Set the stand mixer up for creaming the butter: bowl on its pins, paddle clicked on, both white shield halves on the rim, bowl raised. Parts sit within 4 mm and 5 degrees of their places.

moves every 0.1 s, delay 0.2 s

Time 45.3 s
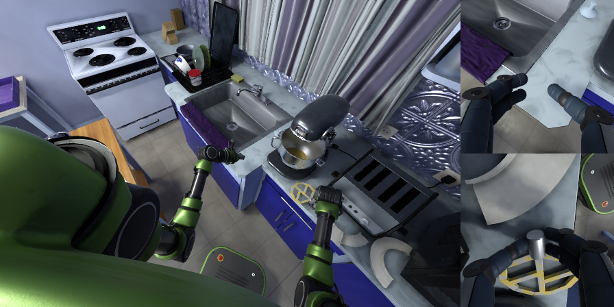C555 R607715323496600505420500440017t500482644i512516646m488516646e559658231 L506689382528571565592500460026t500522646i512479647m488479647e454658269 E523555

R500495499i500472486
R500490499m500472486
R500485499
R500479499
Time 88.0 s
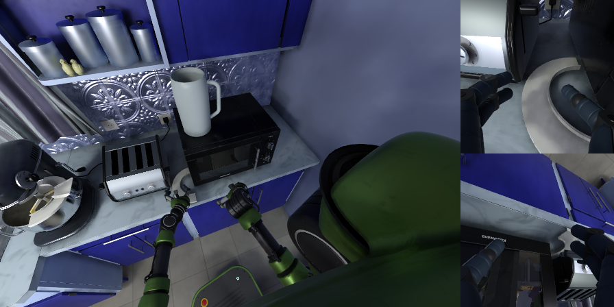C550 R494690342459585532439501421085t500448645i512551647m488551647e560655244 L425709359458535584590509542063t500541646i512460647m488461647e443659224 E470550

L496517507
L497513504
L498507503
hold
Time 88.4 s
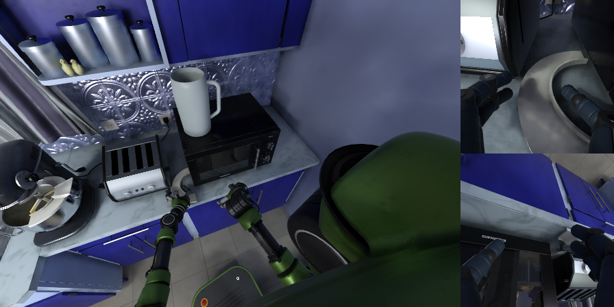C550 R494690342459585532439501421085t500448645i512551647m488551647e560655243 L424715362458535584590509542063t500541646i512460647m488461647e442659230 E470550

hold
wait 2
Lt500495500i500505500m500505500
hold
Lt500495500i500505500m500505500
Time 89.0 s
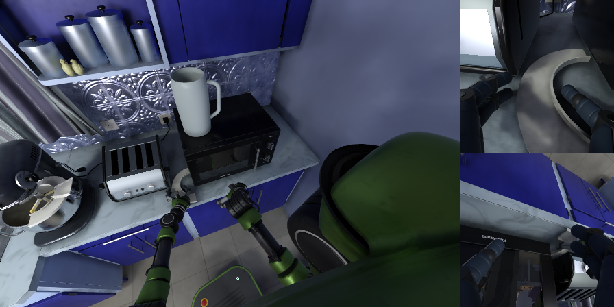C550 R494690342459585532439501421085t500448645i512551647m488551647e560655243 L423717363458535583590509542063t500541646i512460647m488461647e442658232 E470550

Lt500495500i500505500m500505500
Lt500495500i500505500m500505500
Lt500494500i500505500m500505500
Lt500494500i500506500m500506500
